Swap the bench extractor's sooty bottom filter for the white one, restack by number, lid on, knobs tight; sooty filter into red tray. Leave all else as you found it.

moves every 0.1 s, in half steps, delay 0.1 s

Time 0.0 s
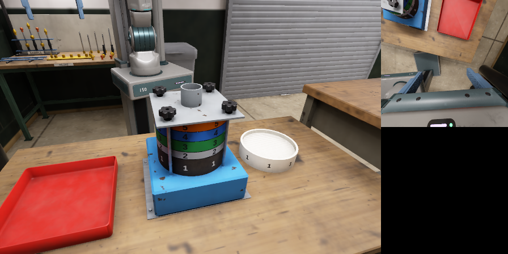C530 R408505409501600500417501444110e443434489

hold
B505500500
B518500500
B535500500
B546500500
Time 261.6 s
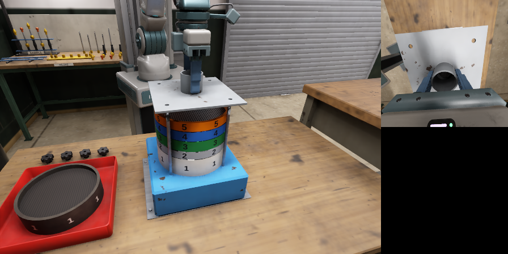C530 R501540372500600500526500403054e477443447

R500498500
R500502500
R500506502
R500508502
R500506502
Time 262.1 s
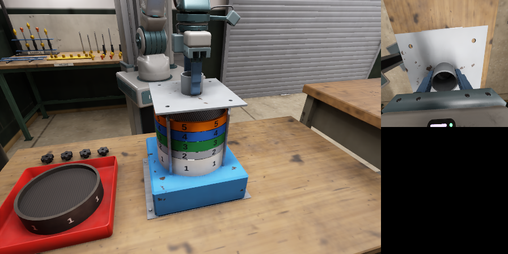C530 R501541371500600500526500403054e477443446

R498508500
R498508500
R500508500
R500512500
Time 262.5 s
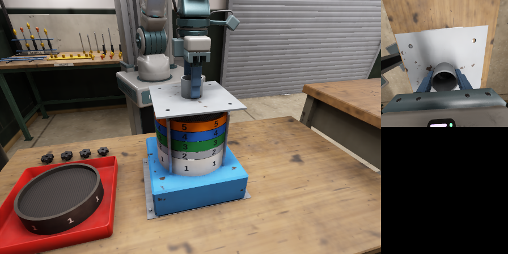C530 R501543372500600500526500403054e478444446

R500498500
hold
hold
hold
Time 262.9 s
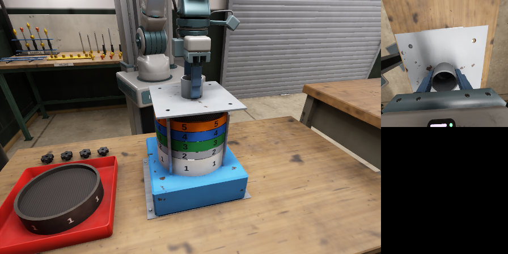C530 R501543371500600500526500403054e478444446

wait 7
R500500498
R498500500
R499498502
R501500504
R502498501
R502498500
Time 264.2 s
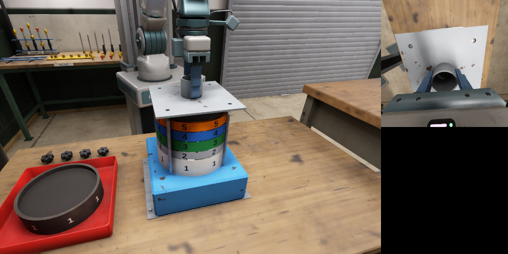C530 R501543372500600500526500403054e478444446

R500496500500498500500
R500498500500496498500
R500500500
R501500498500496500500
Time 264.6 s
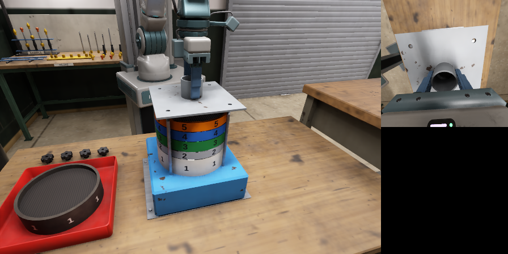C530 R501544372500600500526500404054e478444446

R501500498498498499500
hold
R502498500495498497500
R501500498495500495500
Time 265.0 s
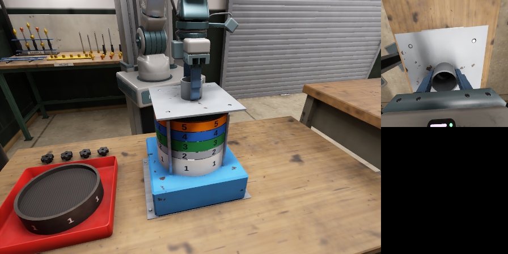C530 R501544372500600499527499404054e477444446

R501500498495500495500
R501500498
R501498498497500497500
R501500498495500495500
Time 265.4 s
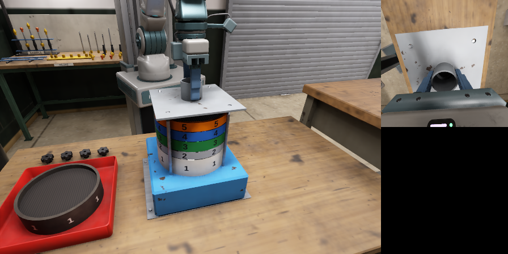C530 R501545372502600497526496404054e477443447

hold
R501500498497500497500
R501500498497500497500
R502500500495500495500
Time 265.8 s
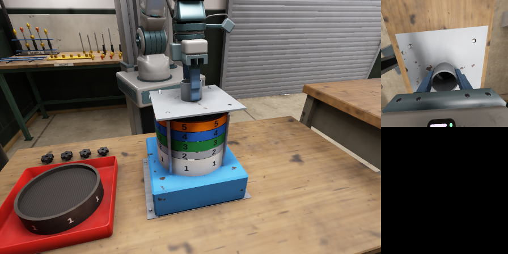C530 R501546372504600495526494404054e476443447

R504498499
R503498497497498497500
R504500499497498497500
R504500499497498495500
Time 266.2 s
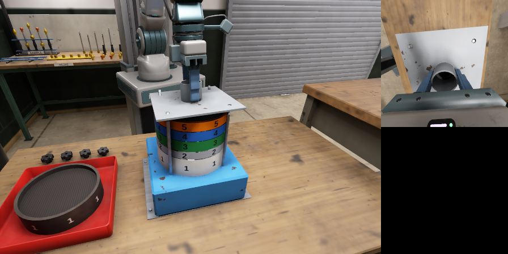C530 R501546372506600494526492404054e475442448

R504500499497498495500
hold
R501500498
R501500498495500497500
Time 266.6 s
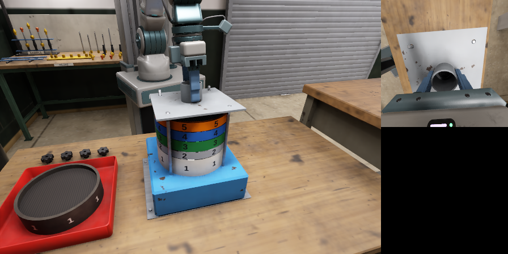C530 R501547372508599493527491404054e475442448

R501500498495498497500
hold
R500500498
R500496500500500500500
hold
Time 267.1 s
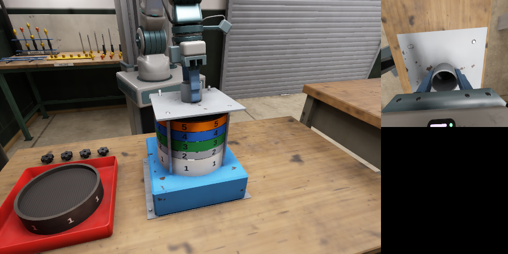C530 R501547372508599493527491404054e475442448

hold
R500496500
hold
R500498500
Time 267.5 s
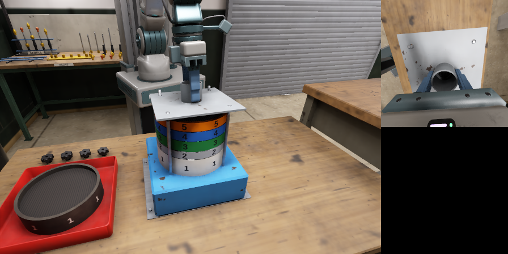C530 R501547372508599493527491404054e475442448

R500500500502500501500
R500502500505500503500
R500502498505500503500
R500504500504500501500
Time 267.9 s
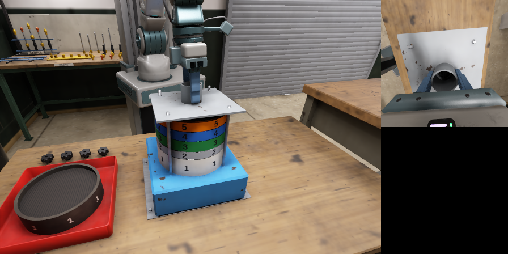C530 R501547372506600495527494404054e475443447

R500504500504500501500
R500504500505500503500
R500504498505500503500
R500504500502500501500
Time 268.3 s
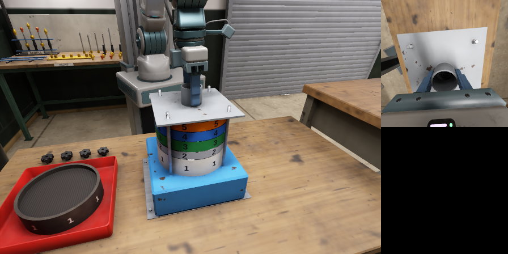C530 R501549372504600500527499404054e477444444

R500502500
hold
hold
R500496500
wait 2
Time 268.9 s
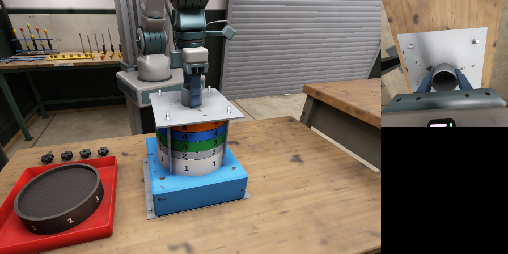C530 R501549372504600501527500404054e477445443

R500498500500500500500
R500500500500500500521
hold
hold
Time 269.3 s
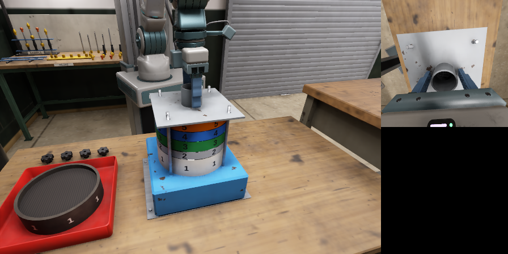C530 R501549372504600501527500404075e477445443

hold
R500496500
R500462500
R498424500500502500500
R478428503500512500500
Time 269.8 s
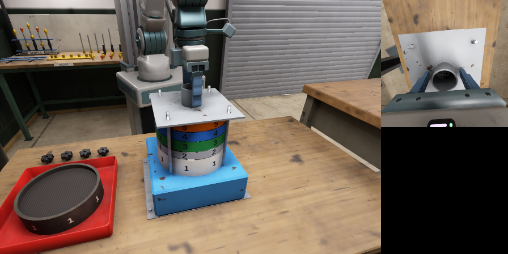C530 R501546372504600501527500404075e477444445

R452460506500528502500
R419494508500544502500
R394516512500554500500
R380528516500558500500
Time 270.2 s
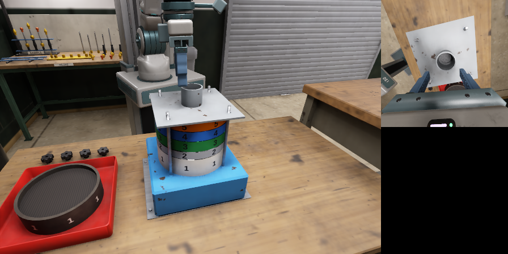C530 R492536373503600500508500400075e472441450

R380536516500560500500
R384542515500562502500
R384544515500562502500
R384548515500560502500
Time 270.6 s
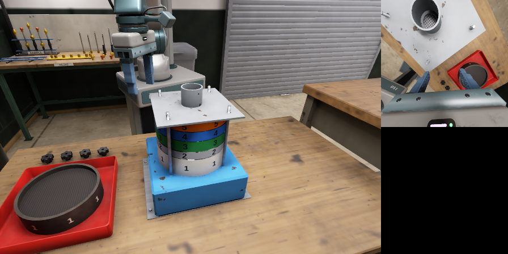C530 R469542376503600499470500405075e466439451

R385550517500560502473
R388552516500560502500
R388552516500560500500
R388554514500560500500
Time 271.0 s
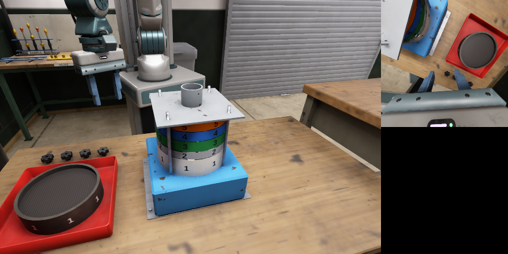C530 R442554379502600499427500432048e462441446

R388556514500560502500
R392560515500560502500e474538438
R392562515500560502500
R394564514500560502500
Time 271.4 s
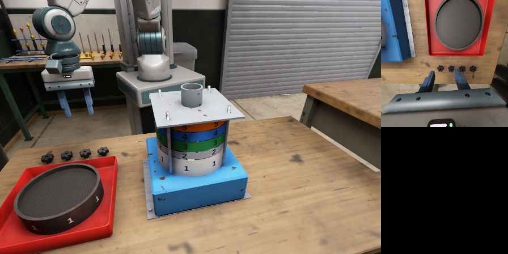C530 R418567382501600499404500471048e456448434

R396566514500560500500
R400572513500560500500
R403576514500560500500
R410582512500560502500
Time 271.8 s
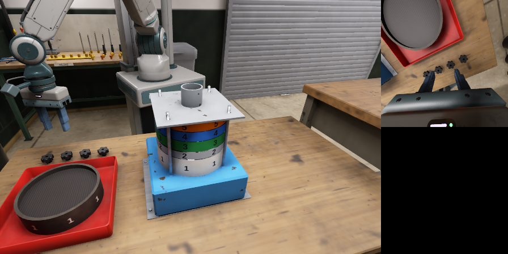C530 R398579384501600499401501511048e445460421

R422586511500558502500
R448576507500546500500
R474558504500532500500
R490532502500518500500
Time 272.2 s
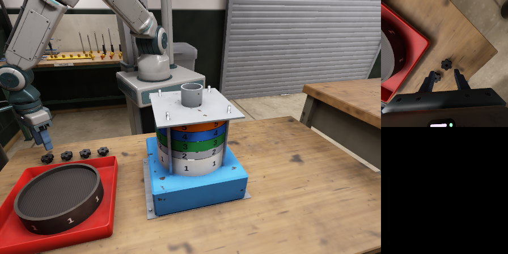C530 R379599387500600500416500554048e432475411

hold
hold
hold
hold
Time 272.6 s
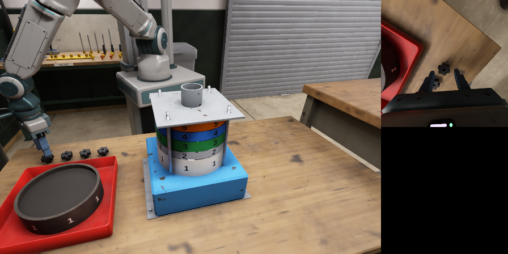C530 R378603387501600500421500561048e431478409

hold
R502530500
R502554500500502500500
R502548500
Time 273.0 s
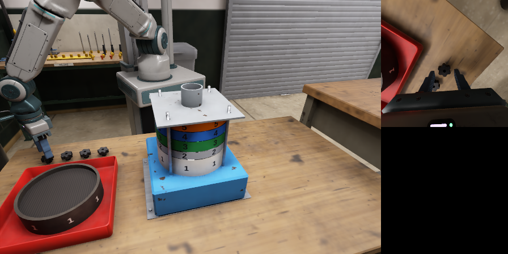C530 R378605387500600500421500561048e430480409

R500520500
R500504502
hold
R500500500
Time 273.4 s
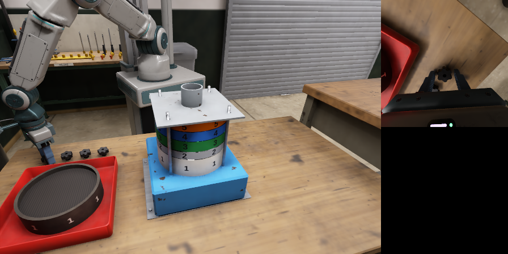C530 R378612387500600500421500562048e428484407

R500500500500500502460
R500500500500500502460
R500500500500500500461
hold
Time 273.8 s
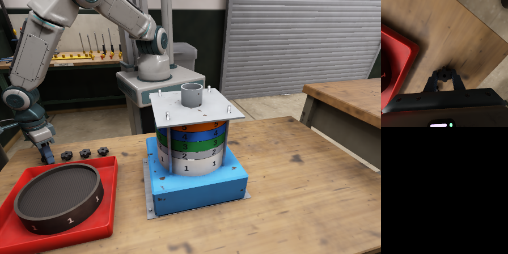C530 R378612387500600500421500562033e428484407

hold
hold
R500478500e513490501
R504452499500494500500
R518420498500462500500
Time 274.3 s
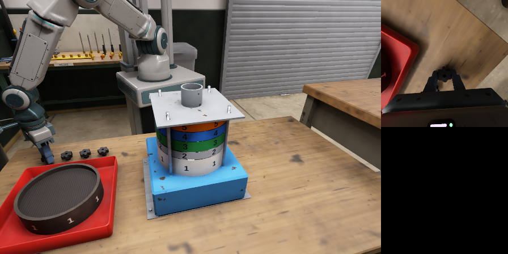C530 R378610387500600500421500562033e429483407

R532398496500428500500
R554392493500412500500
R572402492502410500500
R584412491502410500500
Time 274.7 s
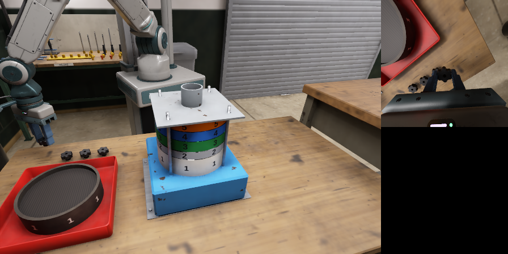C530 R385590386500600499402500522033e436467416

R591418492502408500500
R597422492502408500500e551440563
R601428491501410498500
R603432493502410500500
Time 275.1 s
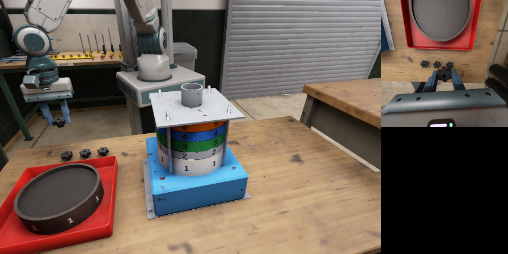C530 R404572385499600500411499455033e447451430

R606436494502410500500
R610438495502410500500
R610442495501410498500
R611446497500408498500
